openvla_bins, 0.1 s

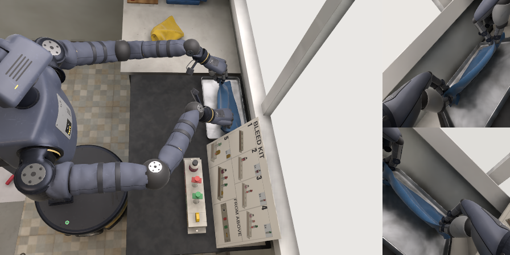R 147 -21 1274, 20 41 89, 96 -27 -9, 0, tips 17 37 127, 25 48 125, 7 46 125, -10 43 56, -22 42 51. L 134 -220 1367, 20 43 88, -94 -18 30, 0, tips 20 -42 123, 23 -56 126, 6 -44 120, -11 -43 56, -22 -41 51. Base. Camera 1995, 11 -44 -89

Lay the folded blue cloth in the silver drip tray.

120 132 134 127 121 132 0 128 126 129 128 128 128 128 128 128 128 128 128 128 128 128 120 132 134 128 122 131 0 128 128 128 128 128 128 128 128 128 128 128 128 128 128 128 128 128 128
